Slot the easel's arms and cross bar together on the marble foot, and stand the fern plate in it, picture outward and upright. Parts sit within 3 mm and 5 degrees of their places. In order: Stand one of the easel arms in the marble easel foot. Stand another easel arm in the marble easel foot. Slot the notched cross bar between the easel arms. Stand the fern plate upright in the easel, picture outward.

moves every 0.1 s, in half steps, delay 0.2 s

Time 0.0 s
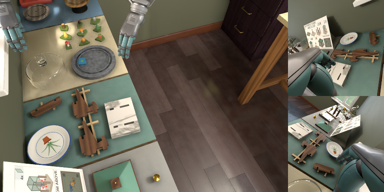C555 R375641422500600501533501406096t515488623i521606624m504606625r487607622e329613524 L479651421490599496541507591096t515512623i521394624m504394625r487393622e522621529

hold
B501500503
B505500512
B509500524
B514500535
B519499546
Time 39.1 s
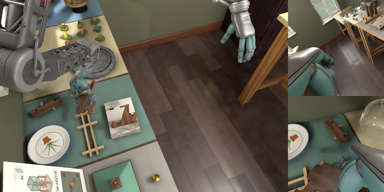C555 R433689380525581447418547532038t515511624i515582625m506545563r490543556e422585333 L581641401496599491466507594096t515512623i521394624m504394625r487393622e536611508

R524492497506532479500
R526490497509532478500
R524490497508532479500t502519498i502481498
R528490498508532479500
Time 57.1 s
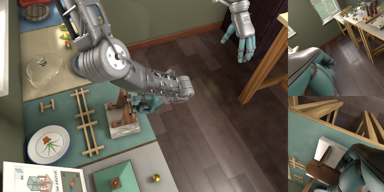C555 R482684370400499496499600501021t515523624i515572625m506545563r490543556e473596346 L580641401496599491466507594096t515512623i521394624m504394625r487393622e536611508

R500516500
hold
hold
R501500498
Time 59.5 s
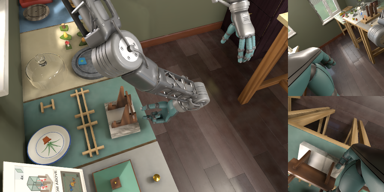C555 R497684357401510493510599503037t515511624i515582625m506544574r490540566e479592346 L580641401496599491466507594096t515512623i521394624m504394625r487393622e536611508

R500500500
hold
hold
Rt500497500i501504500m500500504
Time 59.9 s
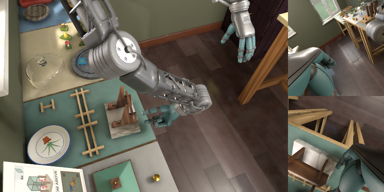C555 R498684354401513492512599503037t515511624i515582625m506544574r490540566e479592345 L580641401496599491466507594096t515512623i521394624m504394625r487393622e536611508

Rt500490501i503511501m499505523
Rt500482500i505518500m498528544
Rt501481498i506518498m498551543
Rt501487498i506512498m500554526
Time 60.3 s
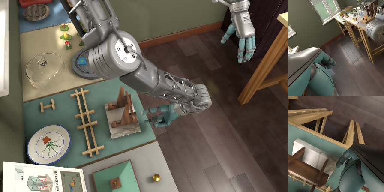C555 R498684354401512492512599503056t515501625i518594626m505550600r490540566e479592345 L580641401496599491466507594096t515512623i521394624m504394625r487393622e536611508

Rm503534506
Rm502516500
hold
R499500498501500498500t500505501i500495501m500494500
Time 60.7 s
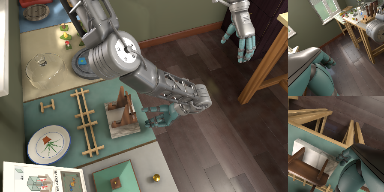C555 R498684354401512492512599503096t515488623i524606624m506603625r490540566e479592345 L580641401496599491466507594096t515512623i521394624m504394625r487393622e536611508

R494498492501496490500t500511501i500488501m500489500
R489496486502490480500t499515501i500486501m500489500
R485494481502486471500t499513500i500488500m500488500
R482494478501484467500t500512500i500489500m500488500
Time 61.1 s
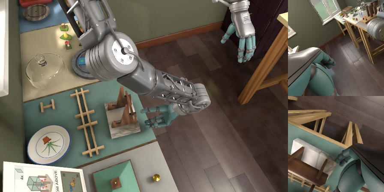C555 R497684353403520489519598504081t515499624i524594626m506595625r490540566e475590341 L581641401496599491466507594096t515512623i521394624m504394625r487393622e536611508

R478494477502484465500t500513500i500489500m500488500
R477494479502484465500t500513500i500489500m500488500
R471494477502484465500t500511500i500488500m500488500
R466494475502484465500t500509500i500488500m500488500
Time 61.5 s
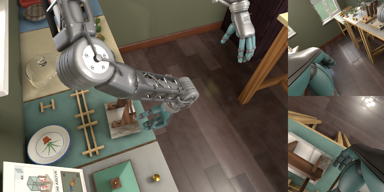C555 R493683347413543478543590508051t515515625i523580626m506580626r490540566e461583329 L580641401495599491466507594096t515512623i521394624m504394625r487393622e536611508

R457494470504484466500t500509500i500487500m500488500
R451496469504484466500t500509500i500494500m500494500
R439498467502486465500t500504500i500495500m500496500
R429500466502488465500t500504500
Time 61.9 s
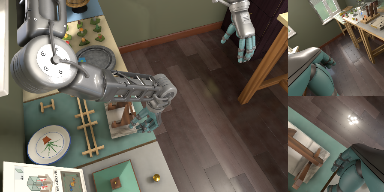C555 R485683341430564469563576516025t515526625i524566626m506566626r490540566e443573322 L581641401495599491466507594096t515512623i521394624m504394625r487393622e536611508

R413502464503490468500t500504499i500496499m500496499r500500499
R402504465504492472500t500502500i500499500m500499500r500499500
R394506471505500483500i500501500r500499500
R392510478506510495500r500500501
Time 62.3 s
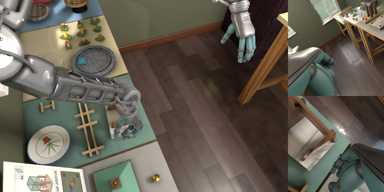C555 R468684333450579465578559522017t515530624i524562625m506563625r490540566e423560320 L580641401495599491466507594096t515512623i521394624m504394625r487393622e536611508

R398514484506520508500
R405516489508526517500
R424516490506530523500
R438514492507530525500
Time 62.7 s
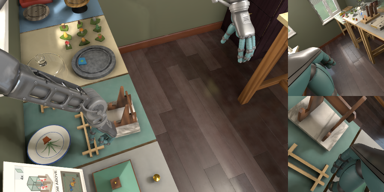C555 R446686330444579475578561515019t515530625i524564625m506564626r490540567e416554321 L581641401495599491466507594096t515512623i521394624m504394625r487393622e536611508

R457514491507528525500
R464516489507528525500
R461524491505526525500
R458534494506524523500e527532500
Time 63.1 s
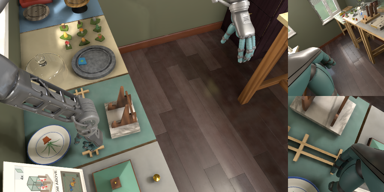C555 R435689329427568493568573503019t515530625i524564625m506564626r490540567e417556321 L580641401496599491466507594096t515512623i521394624m504394625r487393622e536611508

R462534495504516516500
R476528497502508507500
R484516499
hold
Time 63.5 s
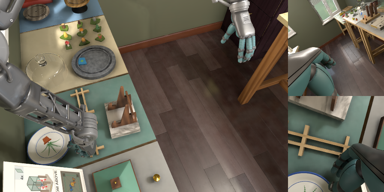C555 R427695328419559505559581497019t515530625i524564625m506564626r490540567e422562321 L581641401496599491466507594096t515512623i521394624m504394625r487393622e536611508

hold
R500500500
R498502499
R490508497498500501500
R483514495495500503500
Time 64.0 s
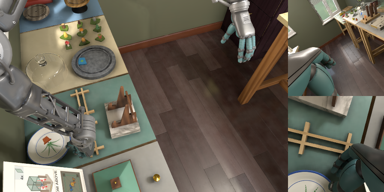C555 R426696328419559505559581497019t515530625i524564625m506564626r490540567e422563321 L580641401496599491466507594096t515512623i521394624m504394625r487393622e536611508

R478518498
R477516499
R477512501
R472510502
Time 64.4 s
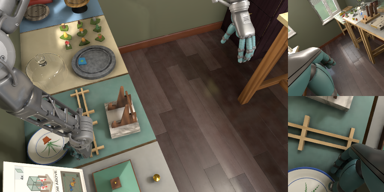C555 R423699327419559504558581495019t515530625i524564625m506562625r490540567e422565322 L581641401496599491466507594096t515512623i521394624m504394625r487393622e536611508

R468512503m500503500
R475512505t500506500i500495500m501496500
Rm500495500
R496500499t500506500i500494500m500495500
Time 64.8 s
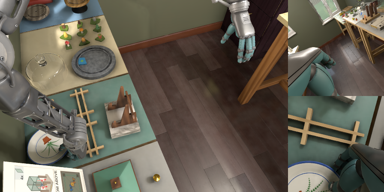C555 R417701328419559504558581495017t515531625i524563626m506562625r490540567e421565322 L580641401496599491466507594096t515512623i521394624m504394625r487393622e536611508

R500500500t500506500i500494500m500495500
Rt500505500i500494500m500495500
Rt500506500i500494500m500495500
Rt501508497i499495498m500497498r500500499
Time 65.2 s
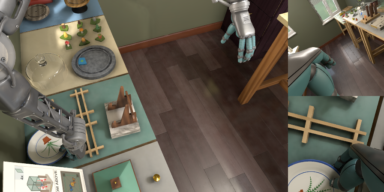C555 R417701328419558504558581495003t515538625i524556626m506555626r490540567e421566322 L581641401496599491466507594096t515512623i521394624m504394625r487393622e536611508

Rt502523490i497488495m499490494r500500497
Rt505536480i495482491m498484490
Rt505538477i495479489m498482489r500500497
Rt505537478i498478489r500500497
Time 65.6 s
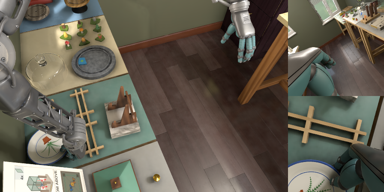C555 R417701328419558504558581495000t515541624i521555626m507554625r490540564e421566322 L580641401496599491466507594096t515512623i521394624m504394625r487393622e536611508

Rt505536479r500500497
Rt504536479i497479490r500500497
Rr500501497
hold
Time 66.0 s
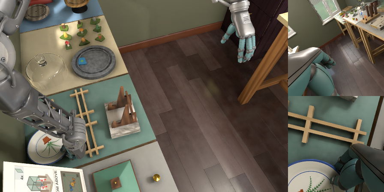C555 R417701328419558503558581495000t516541624i522555626m507554625r490540561e421566322 L580641401496599491466507594096t515512623i521394624m504394625r487393622e536611508

R500498500t503536479r500501497
R500486500
R500468500
R501444502498498499500r500501499
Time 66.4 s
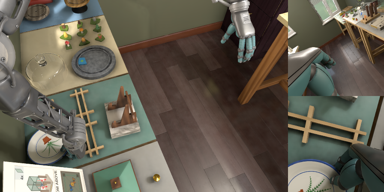C555 R417700328419558503558581495000t516541624i523555626m507554625r490541557e421565322 L581641401496599491466507594096t515512623i521394624m504394625r487393622e536611508

R501426502496496499500
R502412507494490500500
R505406512490486499500
R509416519484480497500
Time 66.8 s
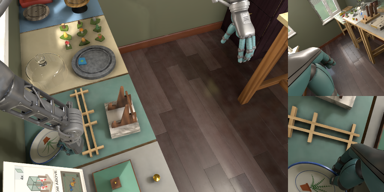C555 R417685328419559499559581495000t516540624i523554625m507553624r490542556e414552321 L581641401496599491466507594096t515512623i521394624m504394625r487393622e536611508

R510432524480474496500
R515450527478472496500
R521462527477470493500
R527472527478470489500
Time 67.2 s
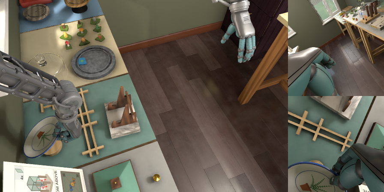C555 R420670332423560476562578495000t516540624i523554625m507553624r490542556e408541322 L580641401495599491466507594096t515512623i521394624m504394625r487393622e536611508

R533478529481470486500
R538484528482472484500
R540486528480472482500t502538479i497481491m498483491r500501500
R541488531482472478500
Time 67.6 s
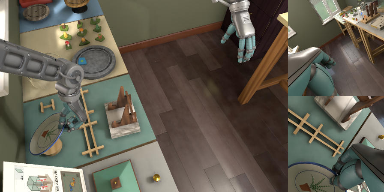C555 R427666337437561452571571498000t516540624i523554625m507553624r490542556e408542322 L581641401496599491466507594096t515512623i521394624m504394625r487393622e536611508

R542490533484474476500
R539490537488474476500t502538478i498479490m500486492
R539488539490476472500
R534486541492478471500
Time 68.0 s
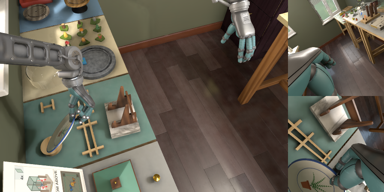C555 R437664343460564434582558506000t516540624i521555625m505551624r490543556e410547322 L581641401496599491466507594096t515512623i521394624m504394625r487393622e536611508

R533486545495478469500t501539478i495483492
R533486545497478468500i495485493
R534484546497480468500
R536480546500482466500t500539477i493487494
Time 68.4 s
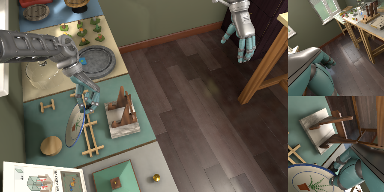C555 R445661352486567427591538518000t516539625i527552625m504552624r490543556e410552323 L580641401496599491466507594096t515512623i521394624m504394625r487393622e536611508

R538474549502482465500i495483492
R544466549504482466500e509516498
R552458549506484466500
R563448548510486465500
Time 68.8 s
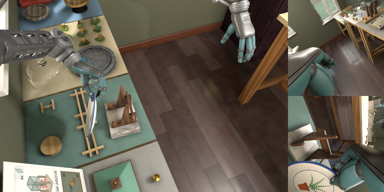C555 R454656362513568428594514530000t516540624i526553625m503552624r490543556e411557324 L580641401495599491466507594096t515512623i521394624m504394625r487393622e536611508

R563450548514488469500
R553482539512492474500
R541518531510494482500
R522534517505496489500
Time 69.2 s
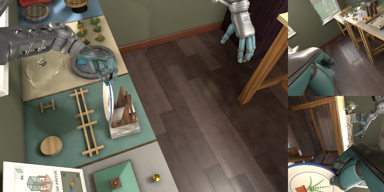C555 R468648372534569436592490538000t516540624i526553625m503552625r490543556e412560324 L580641401496599491466507594096t515512623i521394624m504394625r487393622e536611508

R509530505m501484490
R500518500
hold
Rt499538478m499484491
